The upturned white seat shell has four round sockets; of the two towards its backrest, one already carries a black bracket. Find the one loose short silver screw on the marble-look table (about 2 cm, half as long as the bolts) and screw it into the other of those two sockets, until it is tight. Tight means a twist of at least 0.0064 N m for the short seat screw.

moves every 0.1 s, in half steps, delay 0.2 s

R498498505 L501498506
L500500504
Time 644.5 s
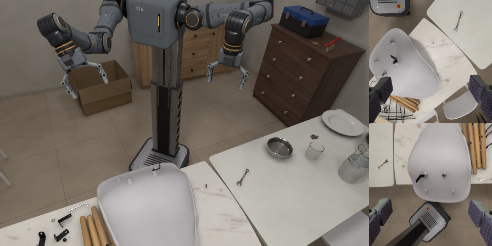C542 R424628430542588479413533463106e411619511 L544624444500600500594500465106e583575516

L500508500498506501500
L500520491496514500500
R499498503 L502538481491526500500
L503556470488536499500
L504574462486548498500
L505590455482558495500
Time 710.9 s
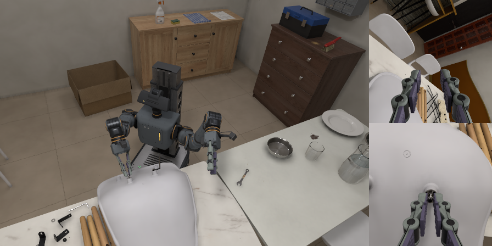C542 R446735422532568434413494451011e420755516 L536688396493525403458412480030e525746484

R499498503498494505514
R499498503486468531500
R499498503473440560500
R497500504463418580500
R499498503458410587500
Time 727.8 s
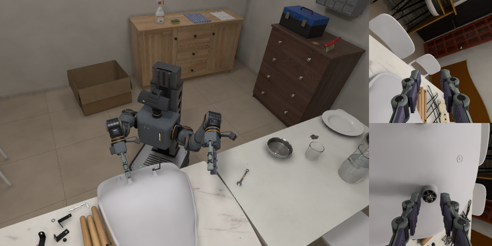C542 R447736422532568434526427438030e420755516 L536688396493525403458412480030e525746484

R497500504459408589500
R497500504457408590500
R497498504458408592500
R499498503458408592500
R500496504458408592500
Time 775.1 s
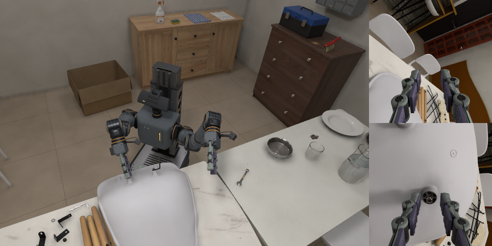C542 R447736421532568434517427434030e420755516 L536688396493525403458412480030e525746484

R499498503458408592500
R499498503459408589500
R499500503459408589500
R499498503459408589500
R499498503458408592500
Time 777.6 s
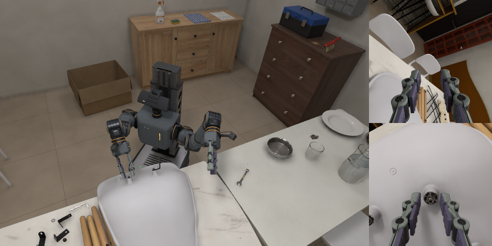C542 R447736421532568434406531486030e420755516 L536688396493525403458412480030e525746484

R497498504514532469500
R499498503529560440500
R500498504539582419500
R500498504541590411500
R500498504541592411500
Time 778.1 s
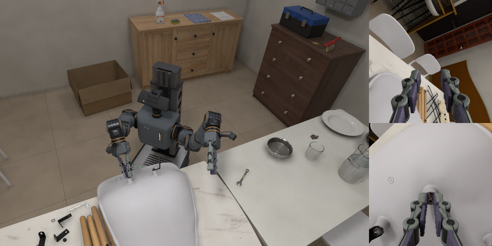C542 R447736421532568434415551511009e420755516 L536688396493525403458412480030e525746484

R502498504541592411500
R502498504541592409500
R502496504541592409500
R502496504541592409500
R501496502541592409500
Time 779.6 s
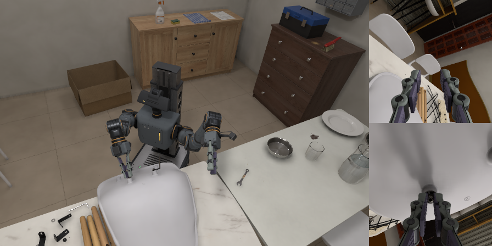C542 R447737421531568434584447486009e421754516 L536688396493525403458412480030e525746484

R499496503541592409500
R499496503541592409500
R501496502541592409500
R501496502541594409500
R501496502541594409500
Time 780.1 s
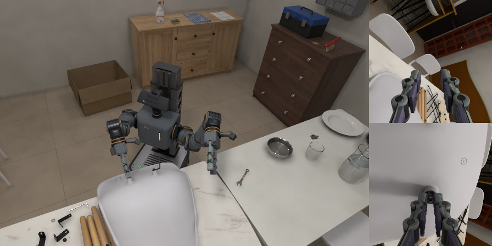C542 R447737421532569435506430429009e420754516 L536688396493525403458412480030e525746484

R501496502540594408500
R501496502540592408500
R501494502538588413500
R501494502527562440500
R499494503512532470500
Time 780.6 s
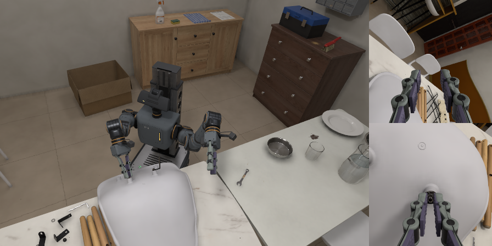C542 R447737421532568435427473437009e420755516 L536688396493525403458412480030e525746484

R499496503
hold
hold
hold
R498496501497500499507
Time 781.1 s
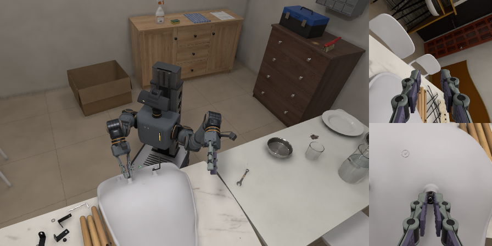C542 R447737421532568434413494452009e420755516 L536688396493525403458412480030e525746484

hold
hold
R499498503
R500498504498494505500
R498498505486468531500
R498496505471438560500
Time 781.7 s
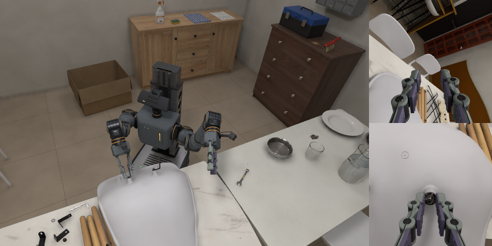C542 R447736421532568434413494452016e420755516 L536688396493525403458412480030e525746484

R498496505461418581500
R500498504459410589514
R499500503459408589500
R499500503459408591500
R497498504457408590500
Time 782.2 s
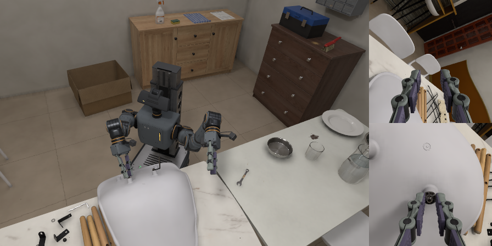C542 R447736421532568434460447426018e420755516 L536688396493525403458412480030e525746484

R498496505457408590500
R500498504457408590500
R499500503458408592500
R499500503458408592500
R499498503458408592500
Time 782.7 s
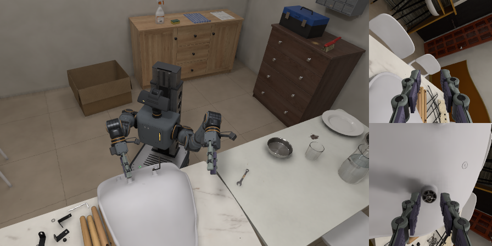C542 R447736421532568434544427447030e420755516 L536688396493525403458412480030e525746484

R500498504458408592500
R500498504459408591500
R499498503459408591500
R497498504459408589500
R497498504457408590500
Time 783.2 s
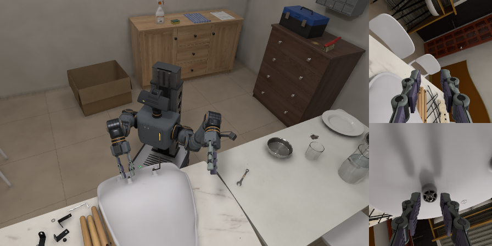C542 R447736421532568434595481526030e421754516 L536688396493525403458412480030e525746484

R497498504457408590500
R499498503457408590500
R500498504458408592500
R500498504458408592500
R500500504458408592500
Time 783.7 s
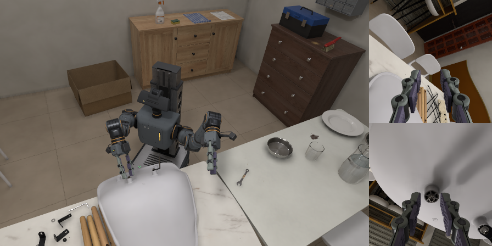C542 R447736421532568434553545572030e420755516 L536688396493525403458412480030e525746484

R499500503457406590500
R499498503457406590500
R499498503459408589500
R499498503458408592500
R499500503457408590500
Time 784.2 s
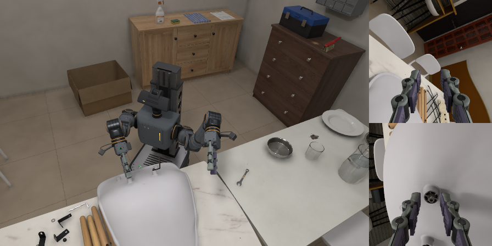C542 R447736421532568434451572550030e420755516 L536688396493525403458412480030e525746484

R499500503459412586500
R499500503471440560500
hold
R499498503495490509500
hold
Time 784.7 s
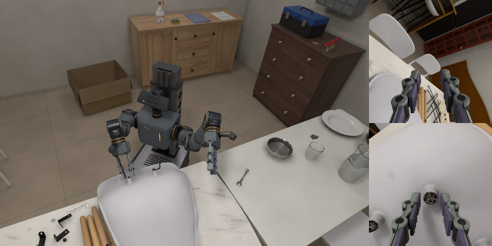C542 R447736421532568434407535491030e420755516 L536688396493525403458412480030e525746484

hold
hold
R499498503500500500478
R500498504
hold
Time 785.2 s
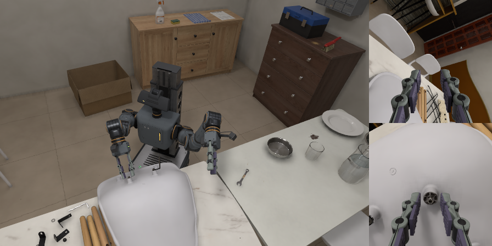C542 R447736421532568434406531486030e420754516 L536688396493525403458412480030e525746484

hold
hold
hold
R499498503502506495500
R499498503514532469497
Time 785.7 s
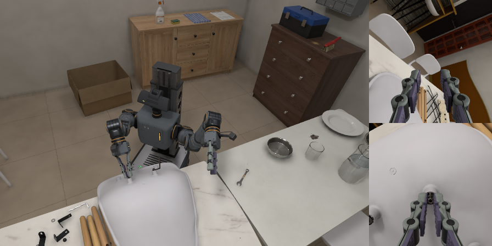C542 R447736421532568434406531486009e420754516 L536688396493525403458412480030e525746484

R499498503527560440500
R499498503537582420500
R501498502540590412500
R501498502541592409500
R502498504541592409500
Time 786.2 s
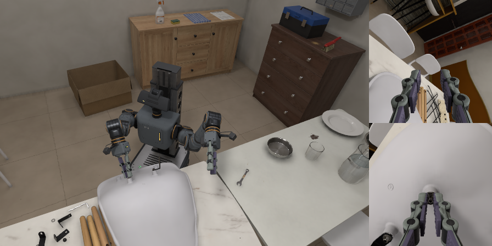C542 R447736421532568434430564532009e420754516 L536688396493525403458412480030e525746484

R502498504541592409500
R501498502542594408500
R501496502542594408500
R503496501542592408500
R503496501541592409500
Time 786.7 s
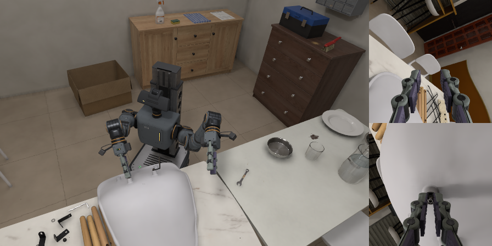C542 R446737421532569434519563575009e420755516 L536687396493525403458412480030e525746484

R503496501541592409500
R501496502541594409500
R500496500541594409500
R500496500541594409500
R500496500540594408500
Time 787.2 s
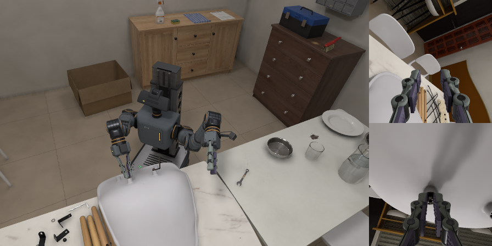C542 R447737421532569435589501545009e421754516 L536688396493525403458412480030e525746484

R500496500538594408500
R500496500539592410500
R500496500541592409500
R497496499541592409500
R497496499541594409500
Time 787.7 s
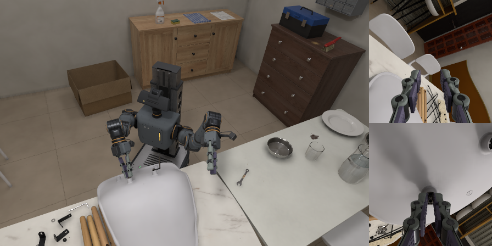C542 R447737421532569435573438471009e421755516 L536688396493525403458412480030e525746484

R497496499541594409500
R498496501541594409500
R498498501541594409500
R496498502541594409500
R496498502541594409500
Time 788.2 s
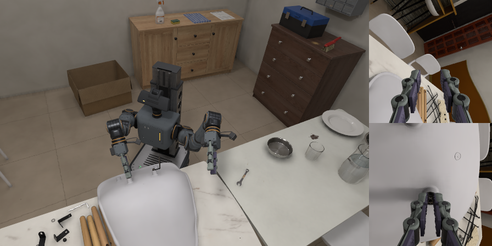C542 R447737421532569435496432427009e421754516 L536688396493525403458412480030e525746484

R496498502541594409500
R496498502539588415500
R498498501527562440500
R499498503514532469500
hold
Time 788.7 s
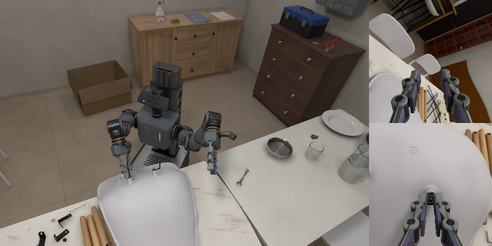C542 R447737421532568434418485445009e421755516 L536688396493525403458412480030e525746484

hold
hold
R499498503500500500507
hold
hold
hold
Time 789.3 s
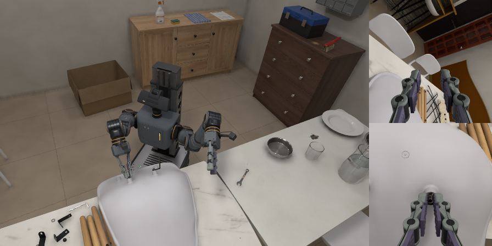C542 R447737421532568434413494452009e421754516 L536688396493525403458412480030e525746484

R498498505495494504500
R498498505485468529500
R498498505472440558500
R498498505463418580500
R498496505459410589514
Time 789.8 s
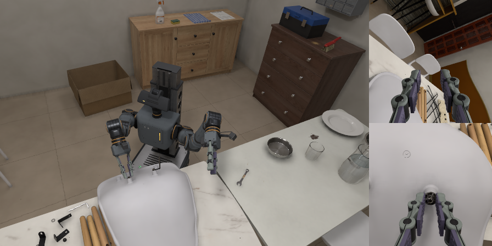C542 R447736421532568434416489447016e420755516 L536688396493525403458412480030e525746484

R497498504457408590500
R499498503457408590500
R499500503457408590500
R499500503458408592500
R500498504458408592500
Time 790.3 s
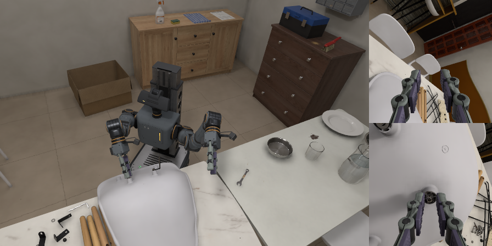C542 R447736421532568434487434426022e420755516 L536688396493525403458412480030e525746484

R500498504458408592500
R500498504459408591500
R499500503459408591500
R497498504459408589500
R497498504457408590500
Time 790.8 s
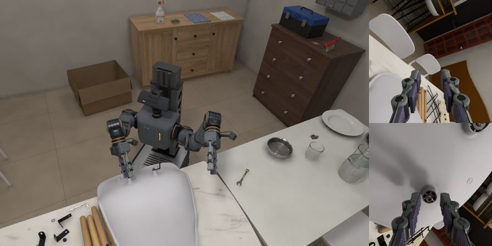C542 R447736421532568434580443480030e421754516 L536688396493525403458412480030e525746484

R497498504457408590500
R499498503458408592500
R500498504458408592500
R500498504458408592500
R499498503457408590500
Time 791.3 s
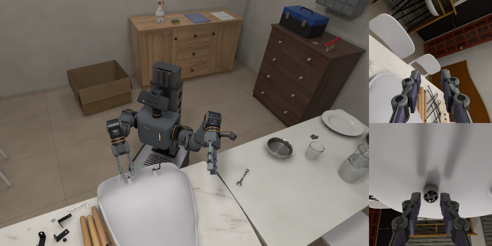C542 R447736421532568434589503546030e420755516 L536688396493525403458412480030e525746484

R499500503459408589500
R499500503459408589500
R499498503458408592500
R499498503458408592500
R500498504457408590500
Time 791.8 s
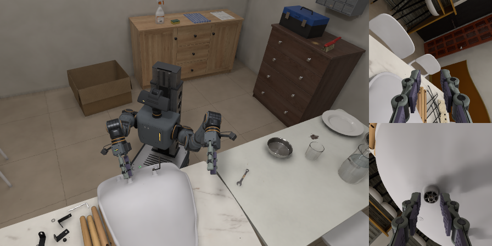C542 R447736421532568434518564575030e420755516 L536688396493525403458412480030e525746484

R499498503457408590500
R499500503457406590500
R499500503458408592500
R499500503459412586500
R499498503471438560500
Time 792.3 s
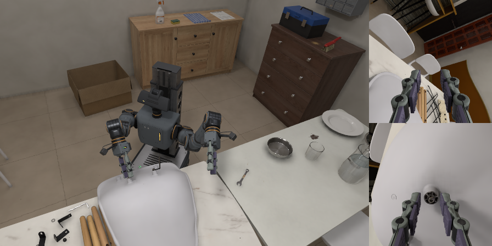C542 R447736421532568434429564531030e420755516 L536688396493525403458412480030e525746484

hold
hold
hold
hold
R499500503500500500478
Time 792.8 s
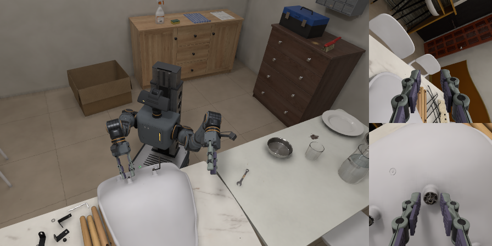C542 R447736421532568434406531486030e420754516 L536688396493525403458412480030e525746484

hold
hold
hold
hold
hold
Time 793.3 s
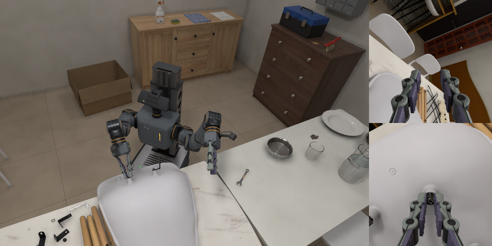C542 R447737421532568434406531486009e420754516 L536688396493525403458412480030e525746484

R500498504502506495500
R500498504514532469500
R499498503527560440500
R499498503537582420500
R500498504540590412500
R502498504541592409500
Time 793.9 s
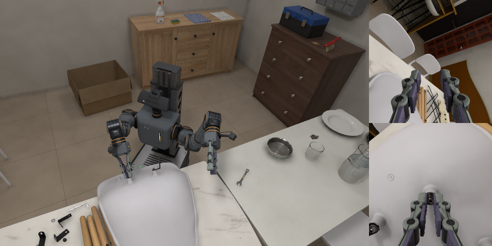C542 R447737421532568434415551511009e420755516 L536688396493525403458412480030e525746484

R502498504542592408500
R502498504542592408500
R502496504542592408500
R501496502541592409500
R501496502541592409500
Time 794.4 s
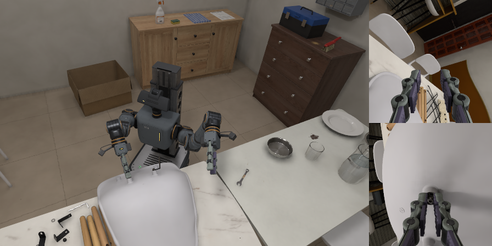C542 R447737421532568434481573566009e420755516 L536687396493525403458412480030e525746484

R501496502541592409500
R501496502541592409500
R501496502541592409500
R501496502541592409500
R501496502541592409500
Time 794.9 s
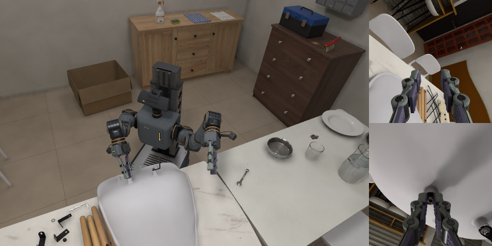C542 R447737421532568434570530565009e420755516 L536688396493525403458412480030e525746484

R500496500541592409500
R500496500541592409500
R500496500541592409500
R498496501541594409500
R498496501541594409500
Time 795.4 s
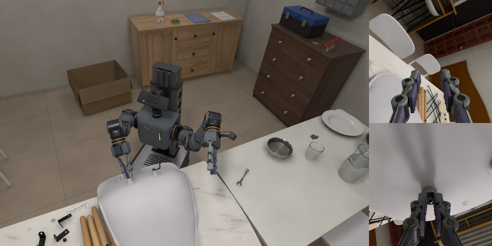C542 R447737421532569435591459501009e421755516 L536688396493525403458412480030e525746484

R498496501541594409500
R498496501541592409500
R498496501541592409500
R498496501541592409500
R499496503541594409500
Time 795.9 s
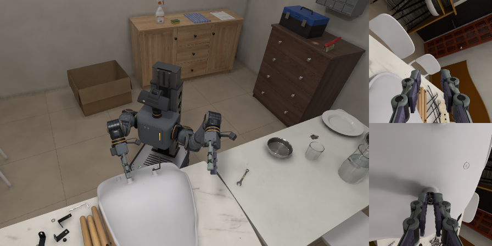C542 R447737421532569435525427436009e421754516 L536688396493525403458412480030e525746484

R499496503541594409500
R499496503541594409500
R499496503539588415500
R499496503527562440500
hold
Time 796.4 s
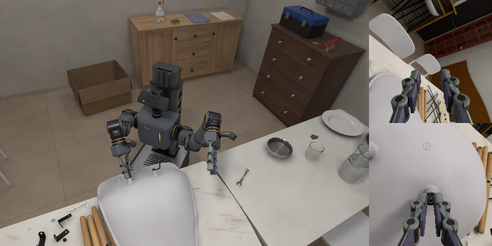C542 R447737421532568434427473437009e421754516 L536688396493525403458412480030e525746484

R499496503504510489500
hold
hold
R499496503498500501507
hold
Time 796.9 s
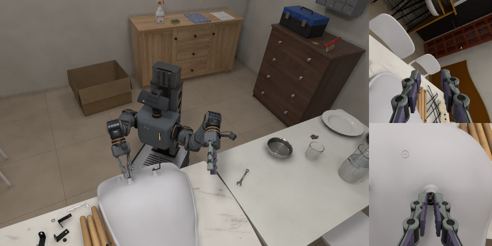C542 R447737421532569435413495452009e421754516 L536688396493525403458412480030e525746484

hold
hold
R497500504495494504500
R498498505485468529500
R498498505473438560500
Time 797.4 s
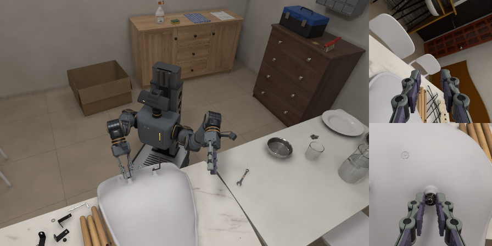C542 R447737421532568434413494452016e421754516 L536688396493525403458412480030e525746484

R498498505463418580500
R498498505459410589514
R499498503457408590500
R499500503457408590500
R500498504457408590500
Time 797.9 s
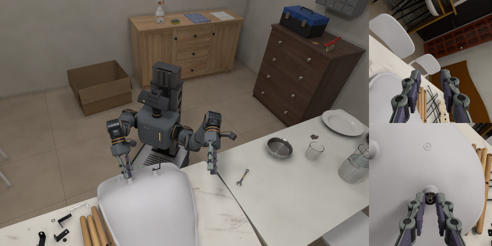C542 R447736421532568434451452427016e420754516 L536688396493525403458412480030e525746484

R500498504458408592500
R499498503458408592500
R499498503458408592500
R497500504459408589500
R497500504459408591500
